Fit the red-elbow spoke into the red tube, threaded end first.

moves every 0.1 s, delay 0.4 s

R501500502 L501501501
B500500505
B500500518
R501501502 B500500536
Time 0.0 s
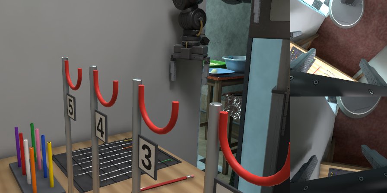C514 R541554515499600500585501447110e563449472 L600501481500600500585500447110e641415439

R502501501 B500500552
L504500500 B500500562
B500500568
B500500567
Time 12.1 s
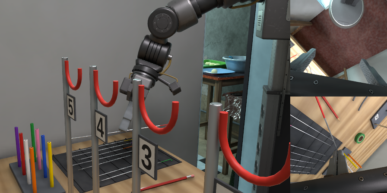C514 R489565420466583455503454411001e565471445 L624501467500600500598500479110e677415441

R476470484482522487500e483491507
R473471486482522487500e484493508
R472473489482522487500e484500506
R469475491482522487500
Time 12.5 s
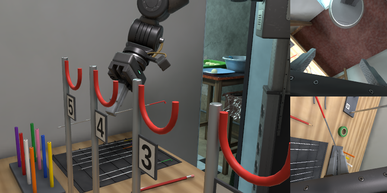C514 R482551411465576446468436431001e557459448 L624501467500600500598500479110e677415441

R469478494482522487500e482501508
R467479497481522487500e483505507
R467480500481522488500e485509505
R467483503482522488500e483507507
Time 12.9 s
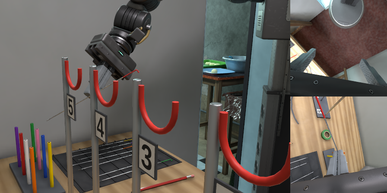C514 R471539404460569439438431463001e551453451 L624501467500600500598500479110e677415441

R467486505482522487500e483510507
R468488508482522487500e485512506
R469492512482522487500e486513506
R471495514482522488500e488514505
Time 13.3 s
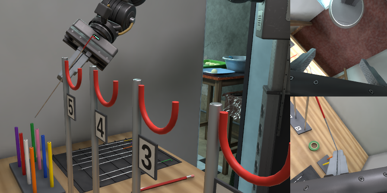C514 R458530402453560436420440503001e544452454 L624501467500600500598500479110e677415441

R473497516482522488500e489514505
R475500518482522487500e491515505
R478502520483522487500e492516503
R485503517486517490500
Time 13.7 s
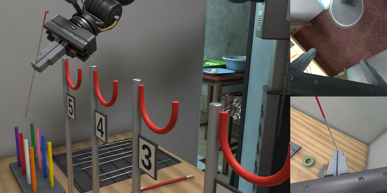C514 R444525404443554438418461541001e538454457 L624501467500600500598500479110e677415441

R491504513490512494500
R496502508495506497500
hold
hold
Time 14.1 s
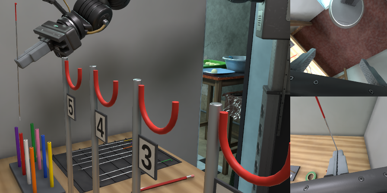C514 R433525411434551444431490572001e534457459 L624501467500600500598500479110e677415441

hold
hold
hold
R502500502
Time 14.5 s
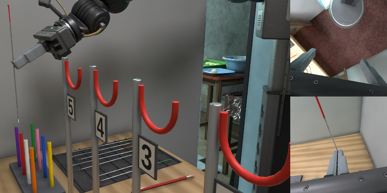C514 R430526414431550447439500579001e533457460 L624501467500600500598500479110e677415441

hold
R502500501
hold
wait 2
R499507508e499516499
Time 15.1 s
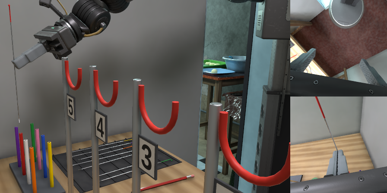C514 R431526414432550447439500579001e533457460 L624501467500600500598500479110e677415441

R497514513e500525498
R498517511
R499514505
R500509503
hold
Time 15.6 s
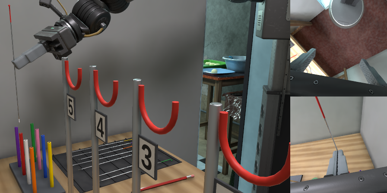C514 R431527414431550447439500579001e533458460 L624501467500600500598500479110e677415441

hold
hold
hold
hold
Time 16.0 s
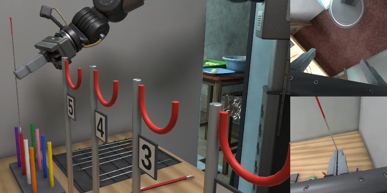C514 R430533417432550447439500579001e533464459 L624501467500600500598500479110e677415441

R501501501
R501502501
R501503502
R501504502
R501505502
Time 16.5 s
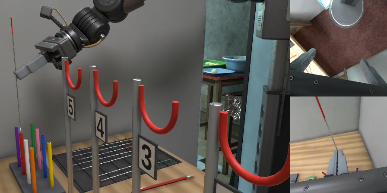C514 R430533417432550447439500579001e533464459 L624501467500600500598500479110e677415441

R501505502
R501505502
R501505501
hold
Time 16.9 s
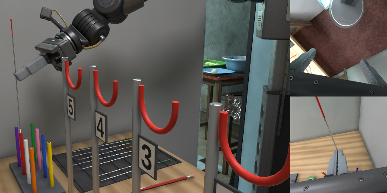C514 R430534417432550447439500579001e533465459 L624501467500600500598500479110e677415441

hold
hold
hold
R501509502
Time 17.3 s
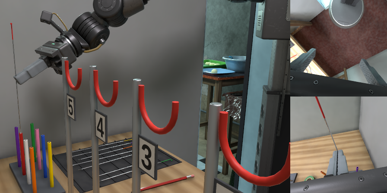C514 R430536417432550447439500579001e533466459 L624501467500600500598500479110e677415441

R501519502e499524501
R501530502e498537502
R501537501e499542504
R501539502e499546506
R501535502
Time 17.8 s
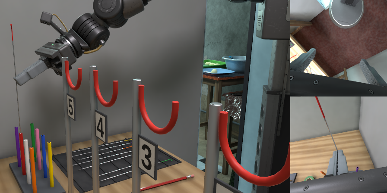C514 R430537417432550447439500579001e532467459 L624501467500600500598500479110e677415441

R502528502
R502519502
R501509502
hold
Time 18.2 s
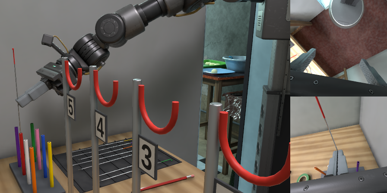C514 R429551417432550447439500579001e533481460 L624501467500600500598500479110e677415441

hold
hold
hold
hold
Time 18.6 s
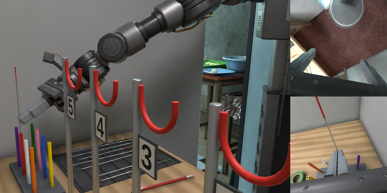C514 R430559417432550447439500579001e532489462 L624501467500600500598500479110e677415441

R501502502
R502504502e500513504
R502505502e501515504
R502505501e500514505
R501505502e498511506
R501500502e497504504
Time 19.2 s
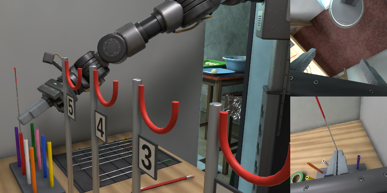C514 R430560417432550447439500579001e532489462 L624501467500600500598500479110e677415441

L500501501
hold
hold
hold
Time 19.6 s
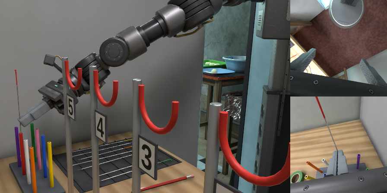C514 R430561417431549447439500579001e533492463 L624501467500600500598500479110e677415441

hold
R501500501500500500515
hold
hold
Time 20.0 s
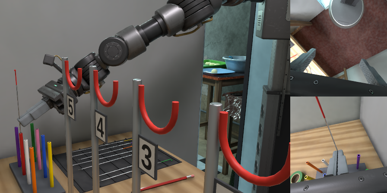C514 R430561417431550447439500579001e533491463 L624501467500600500598500479110e677415441

hold
R501499502
hold
R505497505500500500514
R511493509
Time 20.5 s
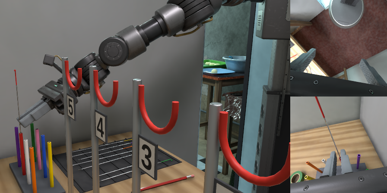C514 R430561417431550447439500579016e533491463 L624501467500600500598500479110e677415441

R520486515
R528480522
R530479523
R525482520
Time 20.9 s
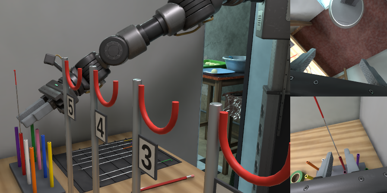C514 R431560418431550447439500579030e533491462 L624501467500600500598500479110e677415441

R515489513
hold
hold
hold
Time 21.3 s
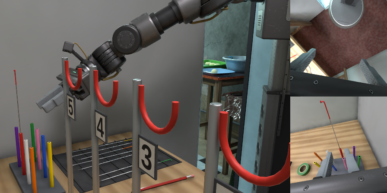C514 R441552425431550447439500579030e543483454 L624501467500600500598500479110e677415441

R501500502
hold
hold
hold
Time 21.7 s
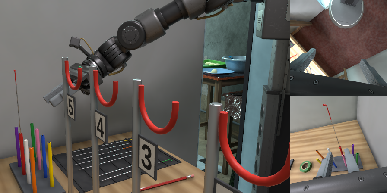C514 R443551427431550447439500579030e546480452 L624501467500600500598500479110e677415441

hold
hold
hold
hold
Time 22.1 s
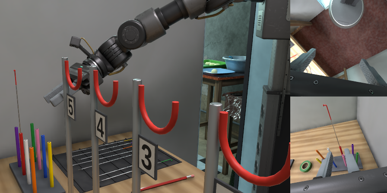C514 R444550428431550447439500579030e546480452 L624501467500600500598500479110e677415441

hold
hold
hold
hold
hold
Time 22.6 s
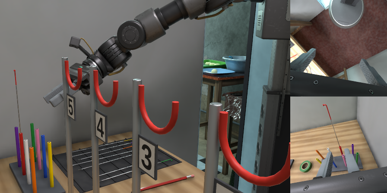C514 R444550427431550447439500579030e546480452 L624501467500600500598500479110e677415441

hold
hold
hold
hold
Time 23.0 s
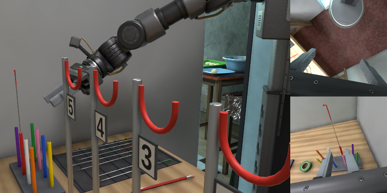C514 R444550428431550447439500579030e546480452 L624501467500600500598500479110e677415441

hold
hold
hold
hold
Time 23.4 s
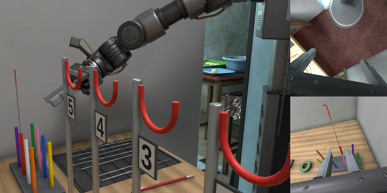C514 R444550427431550447439500579030e546480452 L624501467500600500598500479110e677415441

done
